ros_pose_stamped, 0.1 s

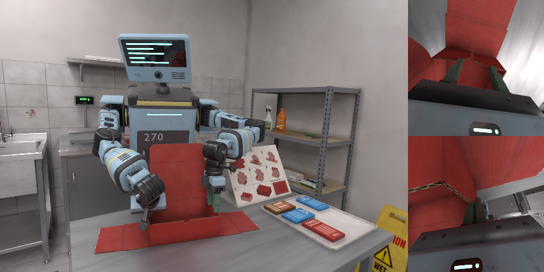R 474 -105 62, -68 0 -73, -1 -100 0, 2. L 511 134 87, 3 0 -100, 100 0 3, 59. Base. Camera 1287 -147 480, -94 29 -16, 29 96 3
right_pose: {position: {x: 0.4738, y: -0.1046, z: 0.0620}, orientation: {x: -0.930, y: 0.003, z: 0.367, w: 0.001}}
right_gripper: {position: 0.0023}
left_pose: {position: {x: 0.5113, y: 0.1336, z: 0.0869}, orientation: {x: 0.707, y: 0.707, z: 0.009, w: 0.012}}
left_gripper: {position: 0.0593}
base: {forward: 0.0000, left: 0.0000, turn_left: 0.000}

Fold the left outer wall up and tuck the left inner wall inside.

right_pose: {position: {x: 0.4754, y: -0.1046, z: 0.0614}, orientation: {x: -0.930, y: 0.003, z: 0.369, w: 0.001}}
right_gripper: {position: 0.0000}
left_pose: {position: {x: 0.5117, y: 0.1345, z: 0.0778}, orientation: {x: 0.707, y: 0.707, z: 0.005, w: 0.007}}
left_gripper: {position: 0.0608}
base: {forward: 0.0001, left: 0.0000, turn_left: 0.000}
